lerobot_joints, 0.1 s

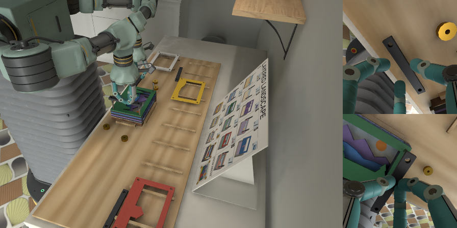R joints 103 30 -100 112 -112 100 -40, 444 -106 948, 0 0 -100, -1 -100 0, 3, tips 0 -16 146, 5 3 146, -5 3 146. L joints 81 46 -90 133 -134 109 51, 360 179 862, 0 0 -100, 100 -2 0, 33, tips 0 25 146, 21 -12 146, -21 -12 147. Torso joints 325. Base. Camera 770 -735 1499, -19 73 -66, 96 28 3
{"right_j1.pos": 102.7, "right_j2.pos": 29.9, "right_j3.pos": -99.9, "right_j4.pos": 111.8, "right_j5.pos": -111.8, "right_j6.pos": 99.6, "right_j7.pos": -39.9, "right_grip.pos": 2, "right_thumb_x.pos": 0.0, "right_thumb_y.pos": -16.0, "right_thumb_z.pos": 146.1, "right_index_x.pos": 4.7, "right_index_y.pos": 3.3, "right_index_z.pos": 146.3, "right_middle_x.pos": -5.1, "right_middle_y.pos": 3.3, "right_middle_z.pos": 146.0, "left_j1.pos": 80.9, "left_j2.pos": 45.5, "left_j3.pos": -89.7, "left_j4.pos": 133.2, "left_j5.pos": -134.3, "left_j6.pos": 109.0, "left_j7.pos": 51.5, "left_grip.pos": 24, "left_thumb_x.pos": 0.0, "left_thumb_y.pos": 25.1, "left_thumb_z.pos": 146.2, "left_index_x.pos": 21.1, "left_index_y.pos": -11.9, "left_index_z.pos": 146.2, "left_middle_x.pos": -21.5, "left_middle_y.pos": -12.4, "left_middle_z.pos": 146.6, "t1.pos": 324.8, "forward.pos": 0.0, "left.pos": 0.0, "turn_left.pos": 0.0}

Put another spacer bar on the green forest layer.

{"right_j1.pos": 102.1, "right_j2.pos": 29.9, "right_j3.pos": -100.2, "right_j4.pos": 111.7, "right_j5.pos": -112.2, "right_j6.pos": 99.2, "right_j7.pos": -39.7, "right_grip.pos": 19, "right_thumb_x.pos": 0.0, "right_thumb_y.pos": 8.9, "right_thumb_z.pos": 131.1, "right_index_x.pos": -25.3, "right_index_y.pos": -14.8, "right_index_z.pos": 118.3, "right_middle_x.pos": 23.9, "right_middle_y.pos": -13.7, "right_middle_z.pos": 119.0, "left_j1.pos": 79.9, "left_j2.pos": 45.5, "left_j3.pos": -90.3, "left_j4.pos": 133.0, "left_j5.pos": -135.3, "left_j6.pos": 108.3, "left_j7.pos": 51.7, "left_grip.pos": 24, "left_thumb_x.pos": 0.0, "left_thumb_y.pos": 25.1, "left_thumb_z.pos": 146.2, "left_index_x.pos": 21.5, "left_index_y.pos": -12.0, "left_index_z.pos": 146.3, "left_middle_x.pos": -22.0, "left_middle_y.pos": -12.9, "left_middle_z.pos": 146.2, "t1.pos": 324.8, "forward.pos": 0.0, "left.pos": -0.1, "turn_left.pos": 0.0}
